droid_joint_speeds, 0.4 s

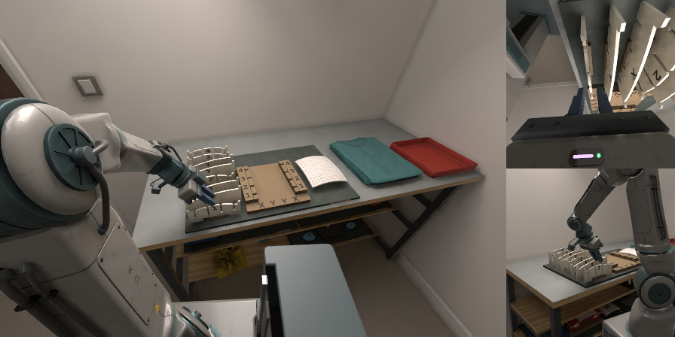R joints 32 7 -45 125 -34 57 113, 37 -371 112, -53 -10 -84, 19 -98 0, 22. Torso joints 430. Base. Head -93 39. Camera -80 65 593, -4 -77 -63, -100 5 0

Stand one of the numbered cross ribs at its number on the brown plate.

[0.03, 0.07, -0.01, 0.05, 0.01, -0.12, 0.01, 0.80, 0.000, 0.000, 0.000, 0.000, 0.00, 0.00]
